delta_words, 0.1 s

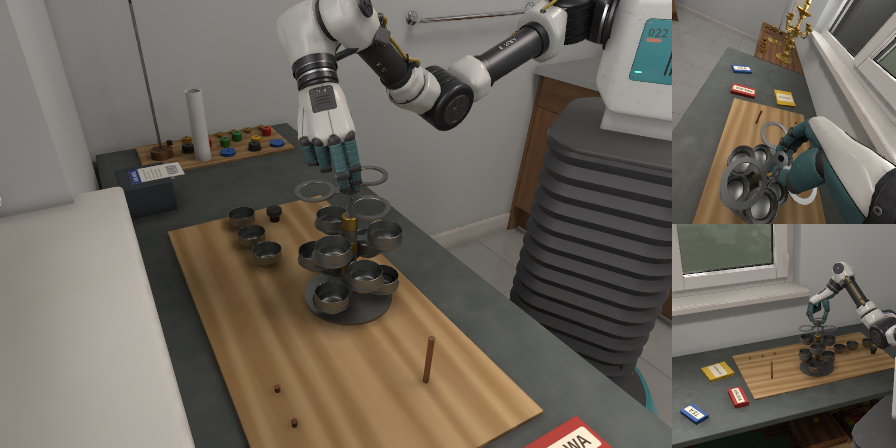R 18 306 628, 19 98 2, 9 0 -100, 16, tips 15 31 124, 23 63 125, 6 61 125, -10 43 56, -22 42 51. Base. Camera 1320, 0 52 85, 100 0 0

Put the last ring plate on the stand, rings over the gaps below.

R down 4 tipnear 2 ccw 3 tipleft 1 close 15t501518494i498488496m500493497r500500500l501499501 B500500500
